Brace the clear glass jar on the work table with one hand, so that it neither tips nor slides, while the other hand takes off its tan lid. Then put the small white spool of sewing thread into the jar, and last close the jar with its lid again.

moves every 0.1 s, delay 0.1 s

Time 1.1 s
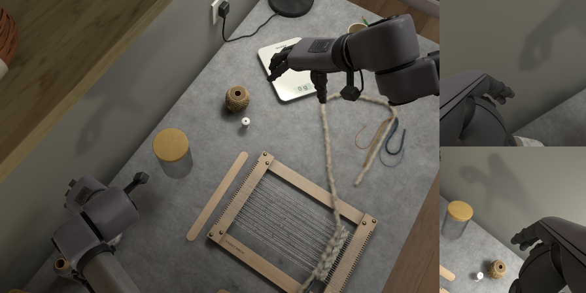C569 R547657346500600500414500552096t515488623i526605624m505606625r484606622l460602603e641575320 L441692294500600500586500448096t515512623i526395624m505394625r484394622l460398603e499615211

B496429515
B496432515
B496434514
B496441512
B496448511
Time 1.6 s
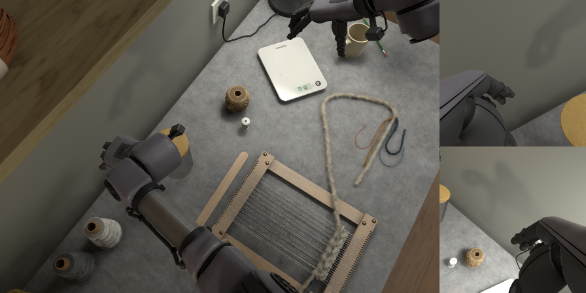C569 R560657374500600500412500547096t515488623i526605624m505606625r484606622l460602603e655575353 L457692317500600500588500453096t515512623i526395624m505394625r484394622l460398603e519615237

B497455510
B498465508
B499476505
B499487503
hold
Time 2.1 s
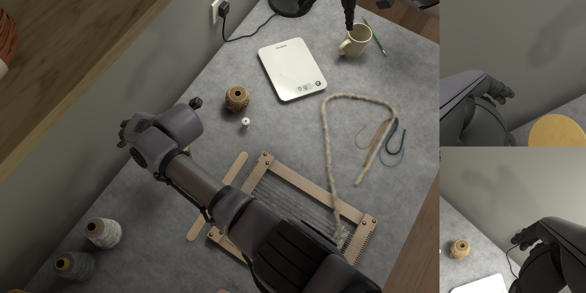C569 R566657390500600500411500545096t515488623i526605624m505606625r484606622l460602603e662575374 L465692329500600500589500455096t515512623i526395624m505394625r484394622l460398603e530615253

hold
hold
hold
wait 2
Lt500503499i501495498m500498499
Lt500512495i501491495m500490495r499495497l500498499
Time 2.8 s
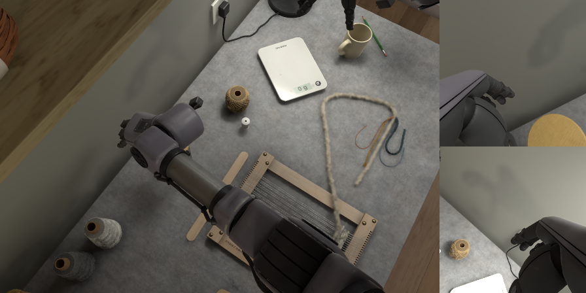C569 R566657390500600500410500545096t515488623i526605624m505606625r484606622l460602603e663575374 L464692329500600500590500455096t515512623i526394624m505394625r484394622l460398603e530615253

Lt500519490i503478485m500482489r499490494l499493496
Lt500522486i503478483m500482487r498482488l497486489
Lt500515488i502483484m500483486r498481486l496480482
Ll496484485
Lm500493494r499493494
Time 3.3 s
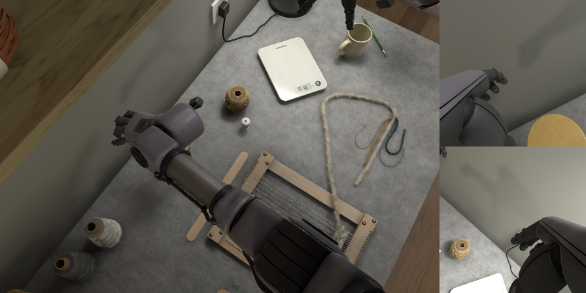C569 R566657390500600500410500545096t515488623i526605624m505606625r484606622l460602603e663575374 L465692329500600500590500455096t515536608i529370606m505371610r482374608l457382591e530615253

Lr499495495l499496495
Ll499497496
Rt500497499i501505498m500502499
Rt500488495i502515492m500510495r499506497l500502499
Rt500480489i502521486m500518489r499511494l498509494
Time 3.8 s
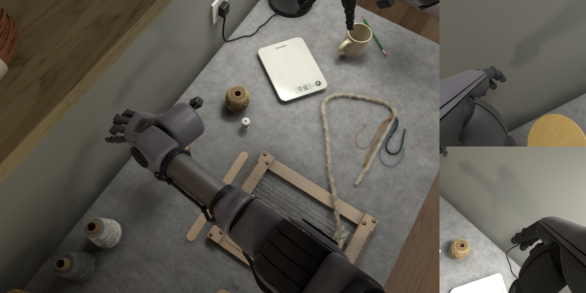C569 R566657390500600500410500545096t515487623i526608624m505607625r484606622l460602603e663575374 L465692329500600500590500455096t515537607i529368604m505366606r481367602l455375582e530615253

Rt500479486i503521483m500519486r498519487l496517486
Rt500485488i502514486m500517485r498518486l496518483
hold
Rm500506494r499507493
Rr499505495
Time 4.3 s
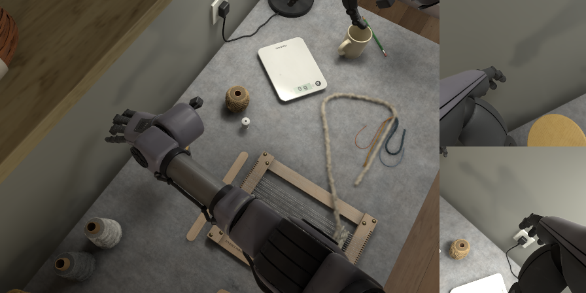C569 R566657390500600500410500545096t515463607i529631605m505632606r482629606l456620588e663575374 L465692329500600500590500455096t515537607i529368604m505366606r481367602l455375581e530615253

Rt500501500i500498502m500499502r500498502l501497503 L499500500t500499501i500501502m500503502r500502502l500502503
R499499499501500501500t500505503i499494505m500494506r501493507l501494506 L496499499503498502500t500495503i499505505m500506505r501505505l501505506
R497499498503499502500t500507506i499491508m500491508r501489510 L492499498507496504500t500493507i499508508m500509508r501508508l502507509
R495499495504498503500t500509508i499490509m500489509r501489509l501495504 L489499496511494506500t500489509i499510509m500510509r501510509l502508509
R491498492505498503500t500511508i499489509m500489509r501494504l501497503 L486497495513493508500t500489508i499511509m500511509r501511509l502509509
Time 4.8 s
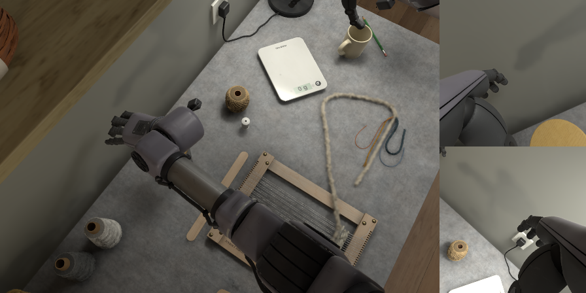C569 R565657390498600502410497544096t515468611i528625611m505626612r482623611l458613596e664578372 L462692329496600506591506459096t515532612i528374611m505373612r482373608l456380589e531616252

R486497491507498503500t500505504i499494504r501494504 L485496494515492509500t500495503i499507505m500506504r501506504l501505504
R481497489508497503500t500502502i499494504 L486495493515493509500i499507505m500506504r501506504l501505504
R477496486507496502500m500497502 L487494491516494509500m500504503r500504503l501503503
R476495487506495500500t500501500i500497502 L489493491516494509500
R474495486504495499500m500498501 L490492489517495508500t500499500m500502501r500502501
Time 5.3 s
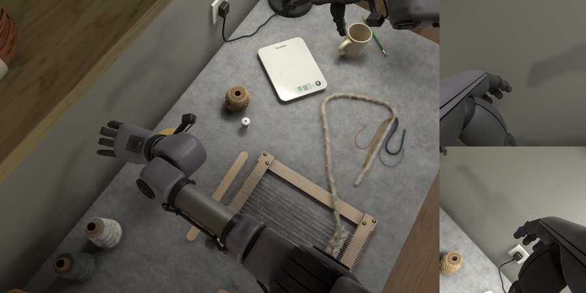C569 R556655385493599513408489538096t515475618i527615619m505616620r483615617l459610598e663608352 L455689326479593531592529475096t515525618i527385619m505384620r483384616l458389597e536623246

R475495486502495498500t500502500 L492491489517496508500t500497500i500501500
R476495486501494497500t499500500i500499500m500499500 L494490488517497508500t500499501i500502501m500501500
R476494487500492496500t500505502i500496501m500498500 L498490487517498508500t500498501i500501500
R477493487499491496500t500501500i500501500m500499500 L499490485517499508500
R478492487499491496500t500505502i500499501m500499501 L501490484518500508500i500499499
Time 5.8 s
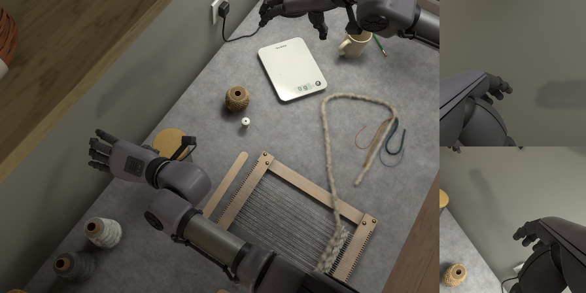C569 R543652377496599515404492527096t515479618i527612620m505614620r483615617l459610598e642629336 L451683321465576554588547492096t515522618i527387620m505386621r483385617l459390598e541629237

R481492487498491497500t500509503i500497501m500498501 L503490483518502507500t500499500m500499500
R482492488498491497500t501500500i500501500m500501500 L505491481518503506500
R485491491498491497500t500497499i500502499 L507492482518505505500
R486491491498491497500t500495498 L507494482517506504500
R489490491497491498500 L506498483517508502500
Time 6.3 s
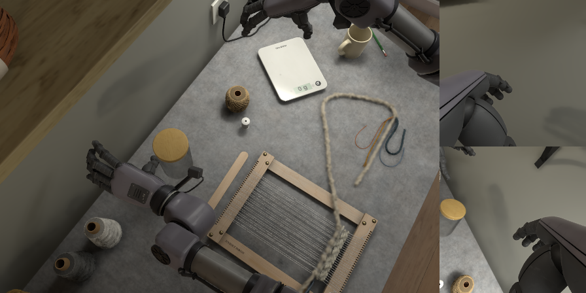C569 R534648371500599512401498511096t515481619i527613620m505614621r483615617l459610598e625634332 L453677313461551577582557504096t515520619i527386619m505385621r483385617l459390598e545633228

R490490492497491498500 L504499485516510501500
R491489493498491498500 L502498491515512499500
R491490493498491498500 L500496498513514497500
R492489493497491499500 L500494503511515495500
R493489494497491499500 L500491508508516494500
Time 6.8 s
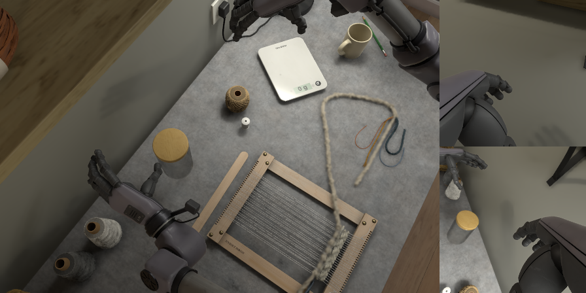C569 R529643367502600508400502495096t515480618i527614619m505614621r483615617l459610598e615634334 L455675309479529593584555502096t515520618i527386619m505385621r483385617l459390598e538633222

R495488495498491499500 L502489510506517494500
R495488494498490499500 L502486511505517493500
R496488494498490500500 L504486512504517492500
R497489494497491500500 L505486513502517492500
R498488494497491500500 L505486511500517491500
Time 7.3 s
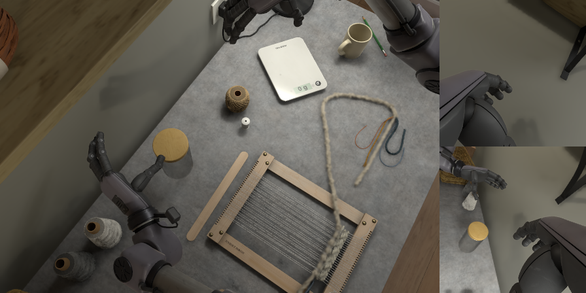C569 R527637364501600505403503478096t515480618i527614619m505614621r483615617l459610598e610632339 L458669314511520597588545481096t515520618i527386619m505385621r483385617l459390598e530629224

R499488494498491500500 L505486510499516490500
R499488494498491501500 L504487508497515490500
R500489494498491501500 L504487507495515490500
R500489494498492500500 L503487505493514489500
R501491495499493500500 L502488504491512488500
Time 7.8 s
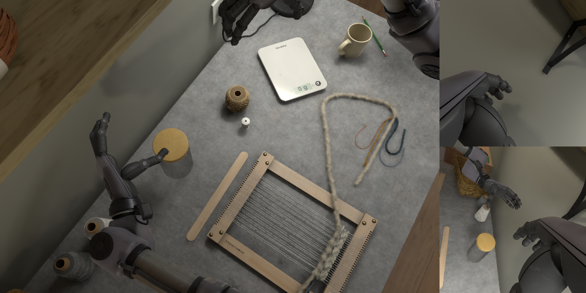C569 R526631361500600501407501462096t515480618i527614619m505614621r483615617l459610598e608629345 L462662318540520589585528455096t515520618i527386619m505385621r483385617l459390598e525625228

R501494496499495500500 L500489501489510488500
R501496498499497501500 L499490500489508489500
L497492499490505491500
L498494499493503493500
L499497499496501496500
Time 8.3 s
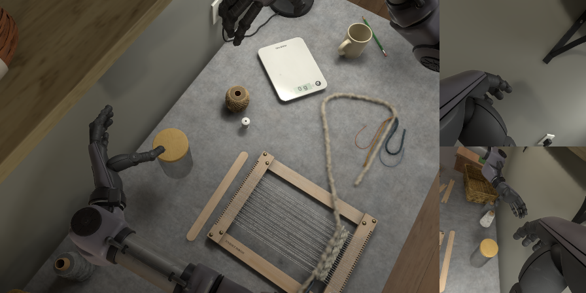C569 R527628359500600500410500456096t515480618i527614619m505614621r483615617l459610598e608627348 L462657318557525578581503441096t515520618i527386619m505385621r483385617l459390598e524624231

hold
hold
hold
R500501500 L500502500
R500504500e498505499 L500505500e500504500
R500509499e498510499 L500509500e500509500
